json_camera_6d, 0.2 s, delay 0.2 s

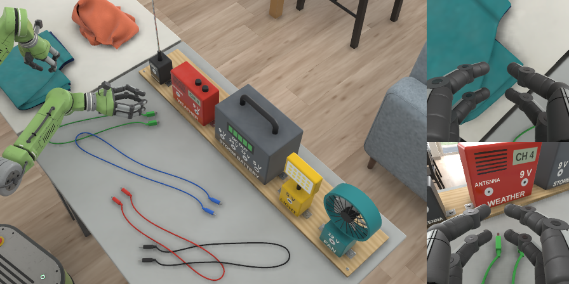R -237 -133 1608, 93 -4 36, 24 80 -55, 15, tips 18 -16 146, 18 16 147, -18 16 147, -18 -16 147. L -563 -264 1654, 5 34 94, 99 14 -10, 20, tips 18 18 147, 18 -18 146, -18 -18 146, -18 18 146. Base. Camera 1331, 0 -57 -82
{"right": {"position": [-0.237, -0.133, 1.608], "rotation": [0.266, -0.599, -0.755, 0.243, 0.800, -0.548], "gripper": 0.015, "thumb": [0.018, -0.016, 0.146], "index": [0.018, 0.016, 0.147], "middle": [-0.018, 0.016, 0.147], "ring": [-0.018, -0.016, 0.147]}, "left": {"position": [-0.563, -0.264, 1.654], "rotation": [0.162, -0.932, 0.325, 0.986, 0.137, -0.097], "gripper": 0.020, "thumb": [0.018, 0.018, 0.147], "index": [0.018, -0.018, 0.146], "middle": [-0.018, -0.018, 0.146], "ring": [-0.018, 0.018, 0.146]}, "base": [0.000, 0.000, 0.000]}

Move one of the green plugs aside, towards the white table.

{"right": {"position": [-0.234, -0.118, 1.632], "rotation": [0.267, -0.599, -0.755, 0.243, 0.800, -0.549], "gripper": 0.015, "thumb": [0.018, -0.016, 0.146], "index": [0.018, 0.016, 0.147], "middle": [-0.018, 0.016, 0.147], "ring": [-0.018, -0.016, 0.147]}, "left": {"position": [-0.563, -0.264, 1.654], "rotation": [0.162, -0.932, 0.324, 0.986, 0.137, -0.096], "gripper": 0.020, "thumb": [0.018, 0.018, 0.146], "index": [0.018, -0.018, 0.146], "middle": [-0.018, -0.018, 0.146], "ring": [-0.018, 0.018, 0.146]}, "base": [0.000, 0.000, 0.000]}
